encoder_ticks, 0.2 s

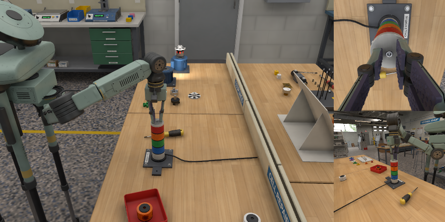R joints 59 116 -75 88 -63 104 126, 715 -78 220, 0 0 -100, -100 0 0, 19. Torso joints 573. Base. Camera 838 -1132 848, -7 87 -49, 100 7 -2
2723,3372,1200,3053,1329,3237,3481,19,573,0,0,2048

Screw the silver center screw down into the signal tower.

2711,3336,1232,3053,1296,3269,3185,19,573,0,0,2048
